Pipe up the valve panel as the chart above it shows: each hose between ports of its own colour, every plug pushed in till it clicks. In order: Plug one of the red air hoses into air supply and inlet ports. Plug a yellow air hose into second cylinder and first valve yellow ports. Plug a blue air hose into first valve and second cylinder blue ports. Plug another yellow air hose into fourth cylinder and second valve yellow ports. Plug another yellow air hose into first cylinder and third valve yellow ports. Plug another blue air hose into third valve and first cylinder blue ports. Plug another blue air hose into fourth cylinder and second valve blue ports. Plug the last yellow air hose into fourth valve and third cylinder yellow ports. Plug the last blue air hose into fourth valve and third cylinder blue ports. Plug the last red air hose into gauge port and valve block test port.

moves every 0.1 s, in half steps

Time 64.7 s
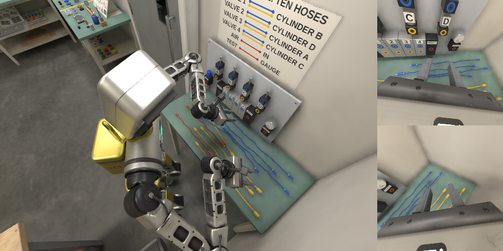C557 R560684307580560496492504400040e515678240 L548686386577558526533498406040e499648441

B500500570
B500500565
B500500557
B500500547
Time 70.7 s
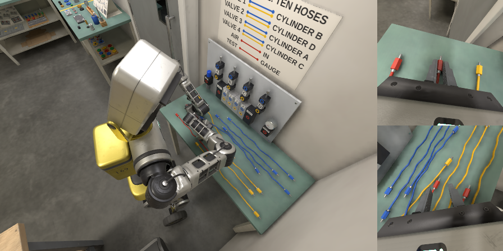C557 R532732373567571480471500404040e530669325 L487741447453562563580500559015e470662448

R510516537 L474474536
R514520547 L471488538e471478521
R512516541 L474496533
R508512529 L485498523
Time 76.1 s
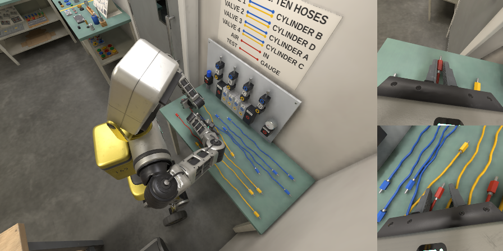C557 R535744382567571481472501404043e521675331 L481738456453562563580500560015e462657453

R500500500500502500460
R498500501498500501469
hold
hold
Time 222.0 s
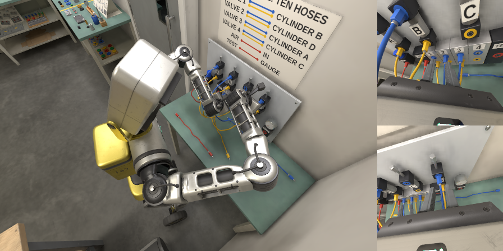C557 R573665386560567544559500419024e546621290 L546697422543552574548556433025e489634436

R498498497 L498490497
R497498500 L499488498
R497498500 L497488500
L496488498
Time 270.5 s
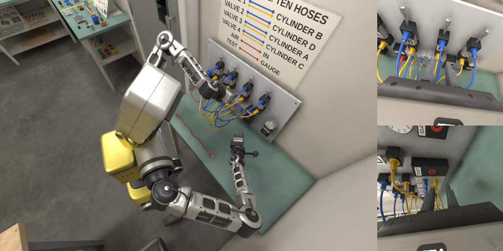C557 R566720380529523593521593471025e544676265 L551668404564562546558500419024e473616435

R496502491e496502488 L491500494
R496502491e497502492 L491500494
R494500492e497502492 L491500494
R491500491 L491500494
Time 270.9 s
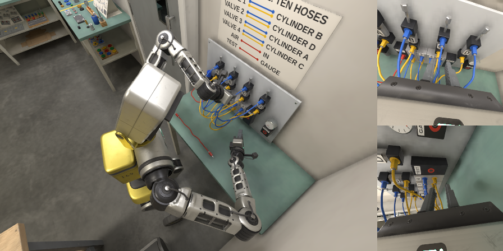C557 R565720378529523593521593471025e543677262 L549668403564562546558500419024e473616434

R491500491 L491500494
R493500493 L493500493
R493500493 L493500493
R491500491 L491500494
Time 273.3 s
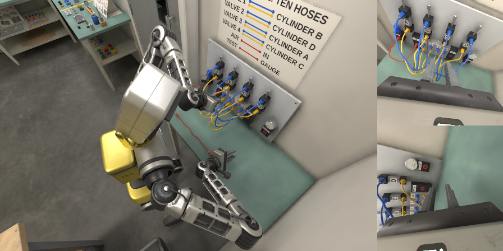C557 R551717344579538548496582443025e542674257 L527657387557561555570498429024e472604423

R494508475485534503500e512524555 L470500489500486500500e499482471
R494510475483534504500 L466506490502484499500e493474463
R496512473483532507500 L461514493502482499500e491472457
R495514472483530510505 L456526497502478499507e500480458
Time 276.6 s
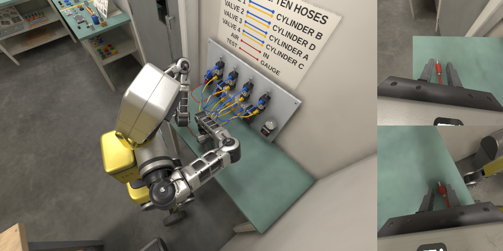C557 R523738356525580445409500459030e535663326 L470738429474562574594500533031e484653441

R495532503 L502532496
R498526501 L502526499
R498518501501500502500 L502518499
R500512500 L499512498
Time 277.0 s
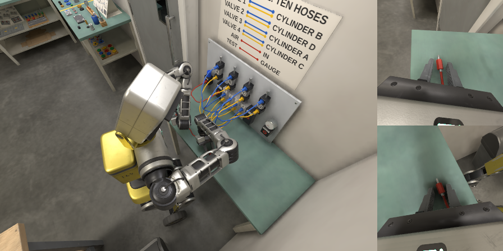C557 R523743357524580445409500459030e534667327 L471743428474561575594500533031e486659439

R500506500
R500502500
hold
hold
R500500500500500500470 L500500500500500500469
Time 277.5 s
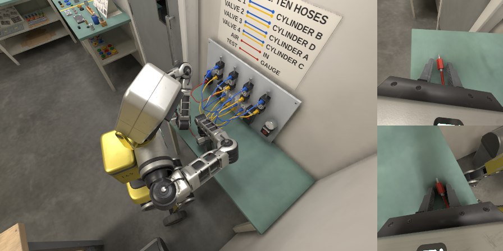C557 R523744357524580445409500459030e534668327 L471743428474561575594500533031e487659438

hold
hold
hold
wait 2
L501500502500500500512
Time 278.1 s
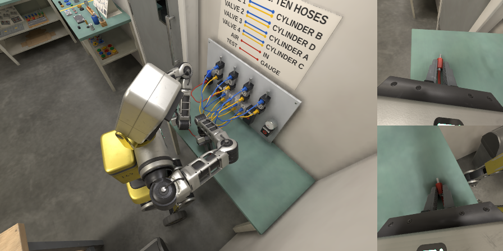C557 R523744357524580445409499459015e534668327 L471743428474561575594500533015e487659438

hold
hold
hold
L498500501
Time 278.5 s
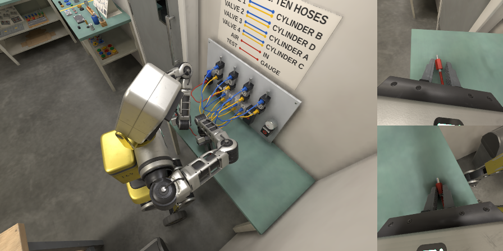C557 R523744357524580445409500459015e534668327 L471743428474561575594500533027e487659438

L496502505
L496502508
hold
hold
hold
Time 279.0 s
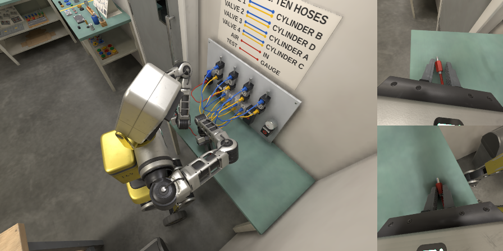C557 R523744357524580445409500459015e534668327 L470744429474561575594500533027e486659439

L500500500500500500473
hold
hold
L500502500
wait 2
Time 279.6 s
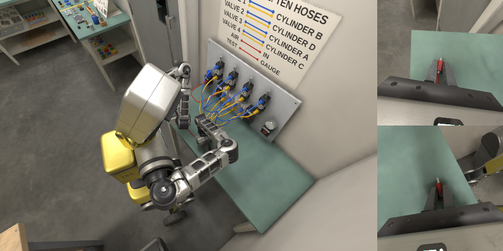C557 R523744357524580445409500459015e534668327 L470743429474561575594500533015e486659439

R500472493500496497500 L501476487498504501500
R500446486502492496500 L500452473497510502500
R501442474505484494500 L500448456498516504500
R504450465507478493500e524448468 L504456443499522506500
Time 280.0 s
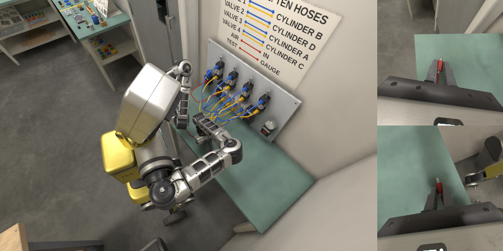C557 R523735354530581449412503453015e537661324 L470736423478562575596502527015e488655437

R510458463510472490500 L512464435499528508500
R520464466512470489500 L520468432498530511500
R533472474510468490500 L529470437497532512500e542482435
R542478483510468490500 L539472445495534513500e536462430
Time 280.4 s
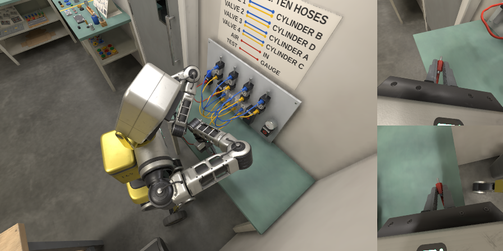C557 R527727347547581465426514435015e542651315 L475728409491562578599509504015e498654424

R546480489512468489500 L544472449497534512500e530450432
R549482492512466489500 L547472449497534512500e522442435
R551488496513466491500 L550474450497534512500e514452444
R550492498516468491500 L552476448497534512500e507454448
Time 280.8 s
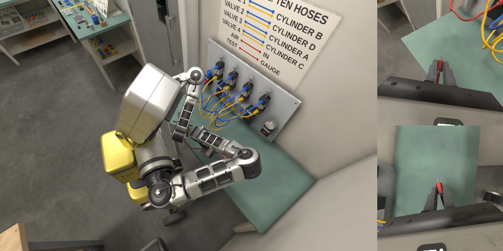C557 R538723345559580487446526420015e545643304 L485722398505564576596519478015e503643409

R550496501516468491500 L555478446498534514500e503454446
R548498505514468492500 L556480445499532513500e502466454
R549500507515468494500 L556482445499532513500
R549504510518466494500e507506421 L558486447499532513500
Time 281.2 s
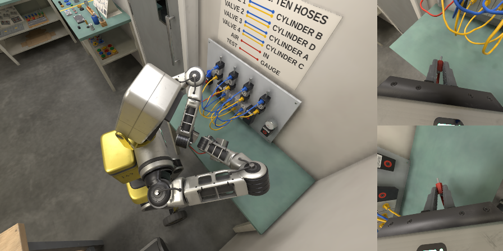C557 R549723346564576511469539413015e547640290 L497717385517566573584528454015e503635399

R547504511519466496500e505530408 L559488448502532513500
R545504512519470496500e502546400 L560492450505530514500
R545504515520470498500e494546406 L559496455506530515500
R544504517522470499500e488538415 L561498461509528516500
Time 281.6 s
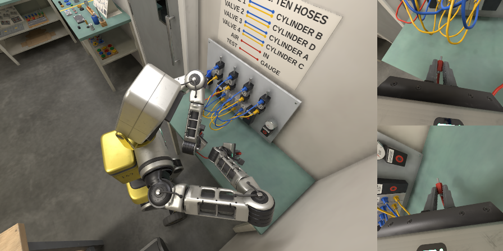C557 R559724348560571537491552415015e547648270 L510715374526567570568539438015e504635393

R543502519523470501500e485530427 L565500471513526515500e505510477
R543502519523470501500e484520443 L568504481515526514500e506518481
R543500523524470503500e487518460 L574504497519522513500
R541496527524472503500e491514474 L579504510524518513500
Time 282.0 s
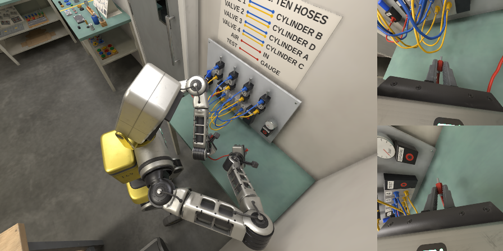C557 R569724353548563561509566425015e544653257 L526716370532561572551554433015e505637387

R541492527522472504500e494516485 L583504524527516510500e506526488
R540490528522472507500e497520492 L586504534529514509500e509542499
R535490529522474507500e501520502 L583506544525508507500e508546511
R530486528519474506500 L581504548522506504500e506542515
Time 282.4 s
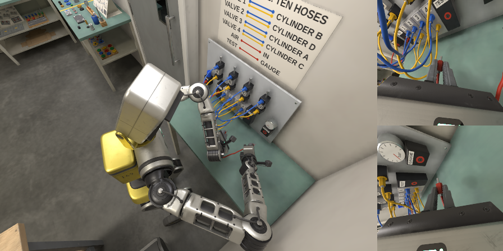C557 R577722359531552579521578440015e544657255 L544717377534548581540570441015e507645386

R525484529516476506500 L578502550518504502500e503540522
R524484527515478504500 L573502551513502501500e504540519
R525486524513480505500 L568502550510500500500e502542520
R525486524511484505500 L563502546507500500500e501540522
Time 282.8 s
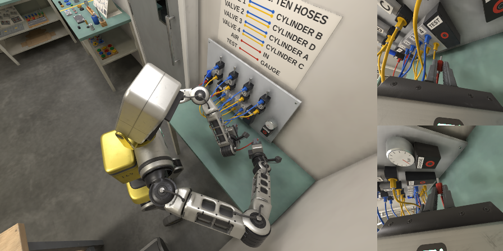C557 R583719365514544589527584454014e545661260 L561717388534539585539577449015e508654390

R522490521507488503500 L551502540506500501500
R518492519504492502500 L539500531e499522508
R514494512 L526500519502502499500e498518511
R510498507 L517500513e499512508
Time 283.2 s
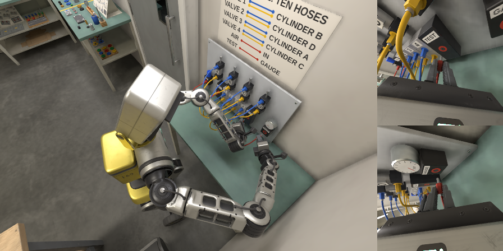C557 R587717369508541591528586459014e547662266 L570717395534537586538579451015e507660392

Le499508506
hold
hold
R500498500
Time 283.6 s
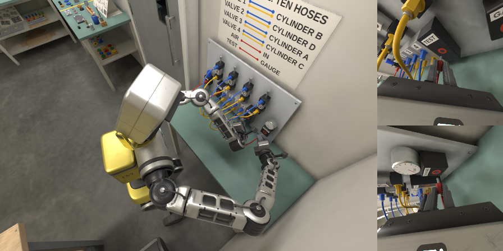C557 R588717369508541591528586458014e547662266 L570717396535537586538579451015e507661393

hold
hold
R507500507 L507500507
R514500512 L517500513
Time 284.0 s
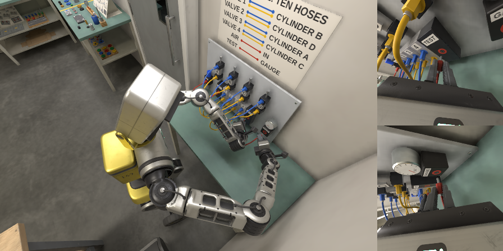C557 R589717370508541591528586458014e547662267 L571717396535537586538578451015e507661393

R515500514 L518502514
R515500511 L515502511
R514500510 L514500510e500510500
R513500511 L513500508e498514504
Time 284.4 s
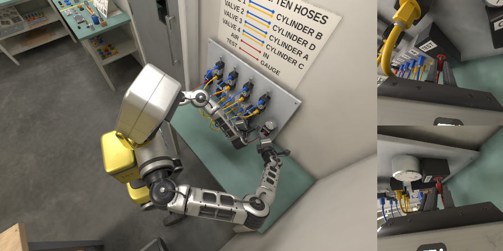C557 R592717372508541591528586458014e548663271 L574717399535537586538579451015e507663393

L510498507
hold
hold
hold
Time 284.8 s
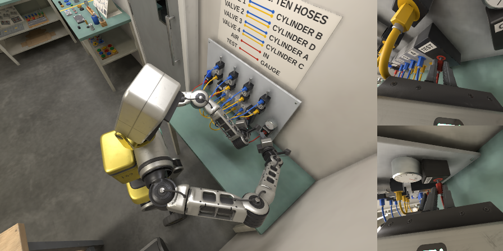C557 R592717372507541591528586458014e548663272 L575717399534537586538579451015e507664393

R515498511 L514498512
R523496515 L522498521
R525496514 L522498524
R529494516 L524498527
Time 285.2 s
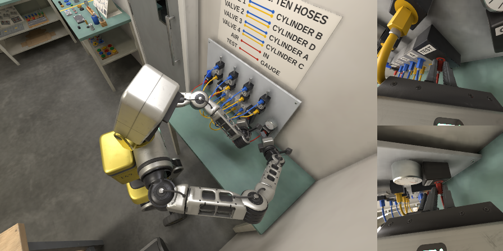C557 R594717374506542591528586458014e548663275 L576717400534538586538578451015e507665393

R528496515 L523498525
R521496509
R512498506 L509500513
R505498504 L503500505
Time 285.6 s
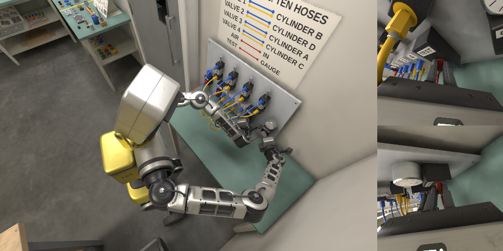C557 R594717374506542591528586458014e548663276 L577717400534538586538579451014e507665393

R504498502 L502500503
hold
hold
R501500502500500500500 L501500502500500500500
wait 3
R500502500500500500510 L500502500500500500510
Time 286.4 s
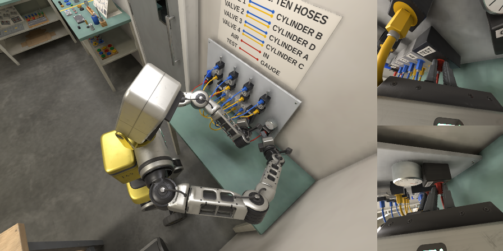C557 R594717374507542591528586458014e548663274 L577717400534537586538579451014e507664393

hold
R499500498 L499500498
R493494487502502499500 L492494489
R486492473 L483490476500500497500
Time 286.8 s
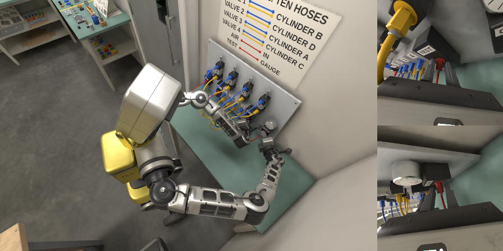C557 R593717373507541591528586458024e548663273 L576717400534537586538579451024e507664393

R478490466 L477488467
R476492466 L476490466
R484496477 L484494477
R493498490500500500500
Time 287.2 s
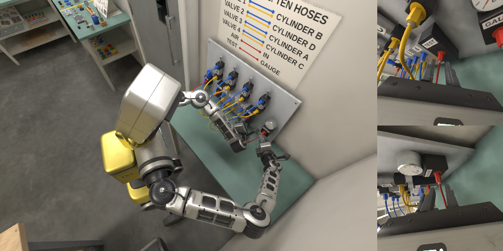C557 R589716366508541591528587459024e546661264 L572715393535537586539578451024e507662392

L500500500
L500500500
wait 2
R501500502
hold
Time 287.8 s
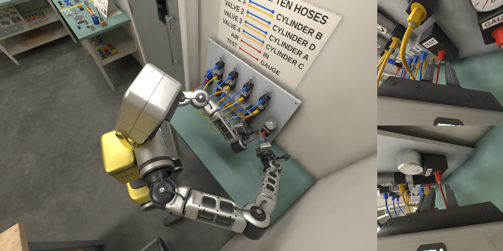C557 R589715366508541591528586459024e546661264 L571715393535537586539578451024e507662392

hold
hold
R500500497500502500500 L498498497
R498500494 L497498492
R497498492498502501500 L497496490
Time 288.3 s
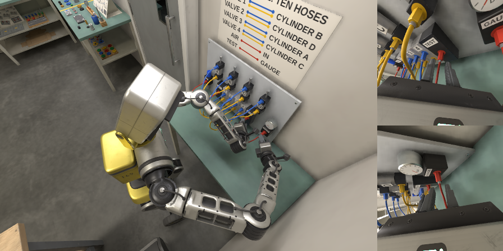C557 R589715366508541591528587458024e546661263 L571714392535537586539578451024e507662391

R497498492 L496496491
R498498494498502501500 L496496491
R498498494 L496496491
R497496492499502498500 L496496491
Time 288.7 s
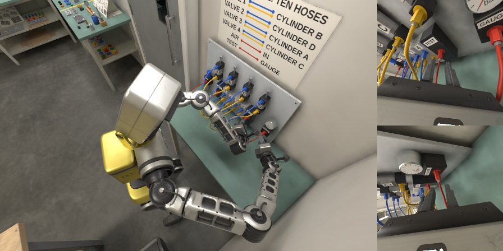C557 R588715364509542590527586457024e546660262 L570714390535537586539578451024e507662390

R497498492 L496496491
R497498492498502501500 L496496491
R497498492498502501500 L496496491
R498500494497504500500 L493498490
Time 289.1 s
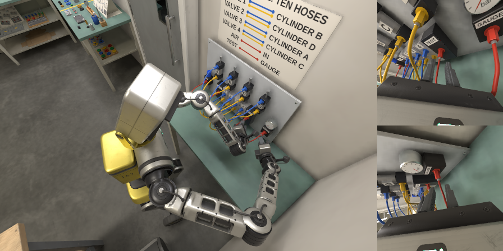C557 R588714362511543590526586456024e545658260 L569713388535537586539578451024e508661390

R497500495497504500500 L493498490
R495498493497504500500 L493498490498500501500
R497500492 L494498492
R497500492498502501500 L493498493
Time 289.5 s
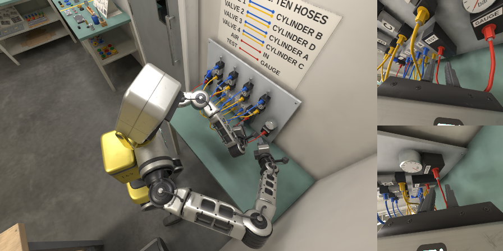C557 R587714361514545588525585453024e545657258 L568712386535537586538578451024e508661389

R497500495497504500500 L491498491
R497498495497504500500 L493498490
R495500493 L494498492498502501500
R495502493497504500500 L493500493
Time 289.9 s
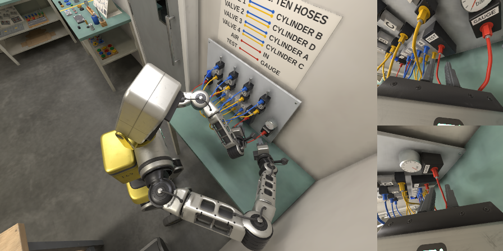C557 R586714360516546587524584451024e544655257 L566712384535538586538578450024e508661389

R497500495496504501500 L491500494
R497498495496504501500 L490500493
R497502495497504500500 L491498491498500501500
R497500495497504500500 L493498493
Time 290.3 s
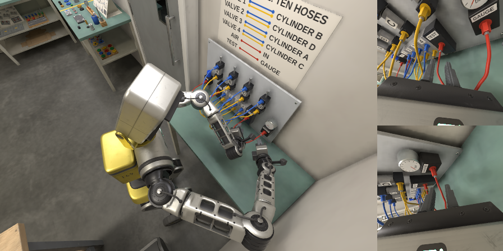C557 R585714358519548585522583448024e544653256 L564712382535539585537578449024e508660389

R495500496498504501500 L491500494
R495500496498504501500 L491500494
R497502495497504500500 L493500493498500501500
R497500495497504500500 L491500491
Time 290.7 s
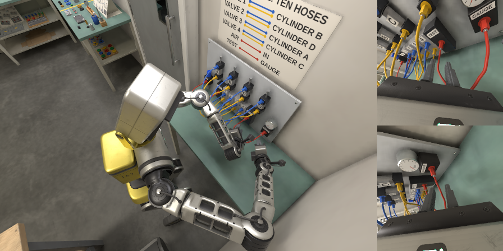C557 R584714357521550584521582446024e544651256 L562712381535540585537578449024e508660389

R497502495497504500500 L491500494
R495502496496504501500 L491500494
R497500495 L493500493498500501500
R497500495497504500500 L491498491
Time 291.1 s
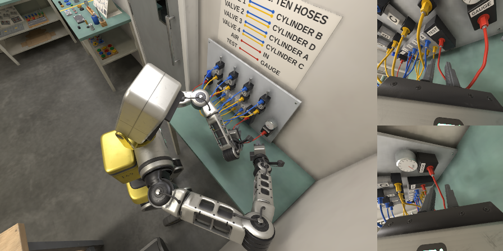C557 R583715356523552582519580444024e543649256 L560712379535540585537577448024e508660389

R497500495 L491498494
R498500497498502501500 L495500496
hold
hold
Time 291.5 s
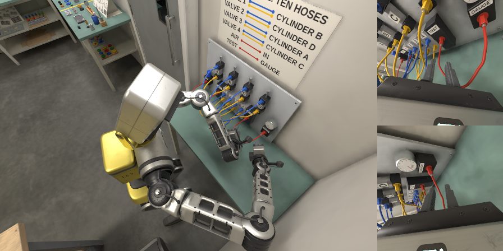C557 R583715355525553581518580442024e543648255 L559711378535541585536577448024e508660389

R497500500499502498500 L496500498498500501500
R490500490492512496500 L478500486493502500500
R484502477484524494500 L459500473486502498500e501488509
R480502472479528495500 L448500468485500496500e502478506
